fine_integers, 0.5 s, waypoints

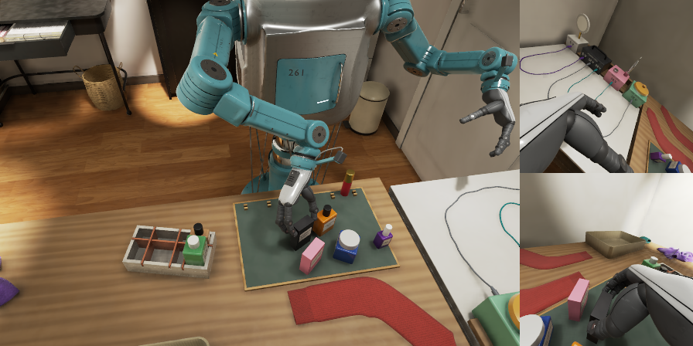R 529 -103 99, 43 24 -87, 48 -88 0, 54, tips 15 12 125, 21 81 126, 4 80 125. L 403 401 208, 43 -81 -41, -68 -59 44, 96, tips 15 12 123, 21 -106 124, 4 -106 125. Base. Camera 983 -286 802, -67 11 -74, 16 99 0
52933,-10270,9899,-28304,-7184,-7421,5401,1539,1155,12467,2106,8112,12572,381,8000,12540,40301,40141,20809,20489,-6145,9692,9600,1515,1196,12310,2122,-10564,12425,405,-10618,12530,0,0,0

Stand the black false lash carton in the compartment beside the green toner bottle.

52935,-10274,9902,-28305,-7182,-7420,3505,1546,1501,12375,2106,7573,12528,380,7704,12544,40309,40138,20784,20489,-6145,9692,9600,1513,1192,12311,2123,-10561,12426,404,-10614,12531,-7,-23,1
